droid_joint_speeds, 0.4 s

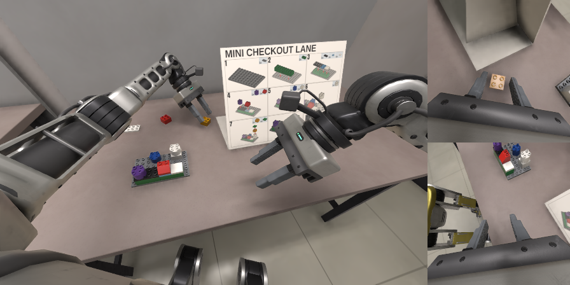R joints 68 48 -60 129 -78 76 -24, 307 -50 106, -12 58 -81, 98 20 0, 48. L joints 72 18 -47 37 -90 100 -91, 575 136 39, -19 -62 -77, -95 30 0, 48. Torso joints 257. Base. Camera 119 15 372, 68 13 -72, 19 -98 0

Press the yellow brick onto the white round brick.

[0.00, 0.00, 0.00, 0.00, 0.00, 0.00, 0.00, 0.56, -0.04, -0.01, -0.02, -0.05, -0.01, -0.05, -0.07, 0.56, 0.000, 0.000, 0.000, 0.000]
